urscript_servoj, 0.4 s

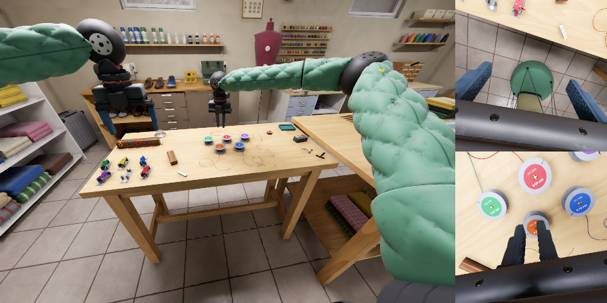R joints 111 34 -112 88 -72 82 -107, 871 -163 133, -1 0 -100, -40 -92 1, 18. L joints 112 47 -88 119 111 -98 73, 623 154 270, 0 0 -100, 0 -100 0, 110. Torso joints 544. Camera 149 -21 480, 79 -20 -58, -24 -97 0
servoj([1.9457, 0.5916, -1.9533, 1.5371, -1.2580, 1.4225, -1.8724]) # right
rq_move(214) # right
servoj([1.9525, 0.8245, -1.5424, 2.0731, 1.9411, -1.7116, 1.2770]) # left
rq_move(0) # left
set_torso([0.544])

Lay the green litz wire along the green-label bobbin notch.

servoj([1.8572, 0.4739, -1.9541, 1.3507, -1.2735, 1.3821, -1.8289]) # right
servoj([1.9536, 0.8256, -1.5414, 2.0744, 1.9421, -1.7119, 1.2778]) # left
